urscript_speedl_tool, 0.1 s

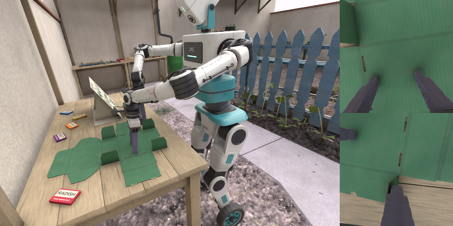R -189 445 934, 7 98 -17, -34 19 92, 0. L -223 494 731, -12 99 -5, -34 0 94, 74. Base. Camera 510, -3 40 91, 100 8 0

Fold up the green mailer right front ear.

speedl(in_tool([-0.002, -0.089, 0.077, 0.00, 0.00, 0.00]), a=5) # right
rq_move(255) # right
speedl(in_tool([0.000, 0.000, 0.000, 0.00, 0.00, 0.00]), a=5) # left
rq_move(104) # left
set_base([0.000, 0.000, 0.00])
